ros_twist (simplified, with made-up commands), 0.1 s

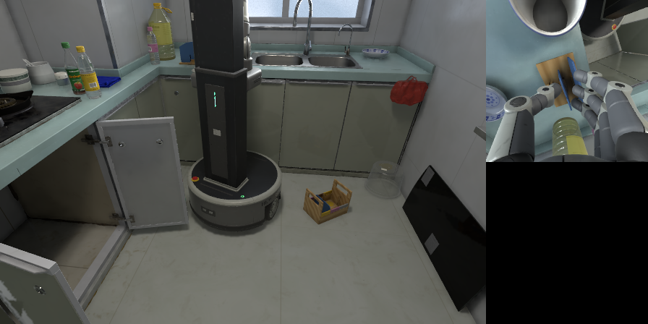R 380 419 1012, -15 0 -99, -99 -1 15, 19, tips 0 -22 176, 30 20 178, 0 20 178, -30 20 178. Base. Camera -1214 -765 1253, 73 42 -54, 50 -87 0

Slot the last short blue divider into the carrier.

twist: {linear: {x: -0.048, y: 0.186, z: -0.078}, angular: {x: 0.02, y: 0.00, z: 0.79}}
gripper: {position: 0.020}
thumb: {thumb_x: 0.000, thumb_y: 0.000, thumb_z: 0.000}
index: {index_x: 0.000, index_y: 0.000, index_z: 0.000}
middle: {middle_x: 0.000, middle_y: 0.000, middle_z: 0.000}
ring: {ring_x: 0.000, ring_y: 0.000, ring_z: 0.000}
cmd_vel: {linear: {x: 0.000, y: 0.000}, angular: {z: 0.00}}
